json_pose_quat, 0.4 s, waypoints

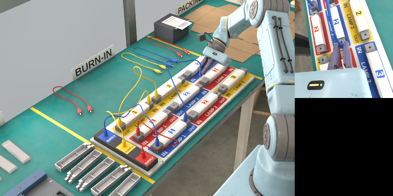R 526 -303 881, 10 81 -58, 99 -12 -1, 10. Base. Camera -180 797 1750, 53 -59 -61, -77 -64 -4
{"arm": {"position": [0.526, -0.303, 0.881], "rotation": [0.305, -0.667, -0.588, -0.342], "gripper": 0.010}, "base": [0.000, 0.000, 0.000]}

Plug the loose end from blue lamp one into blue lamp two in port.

{"arm": {"position": [0.517, -0.307, 0.877], "rotation": [0.319, -0.665, -0.559, -0.378], "gripper": 0.000}}
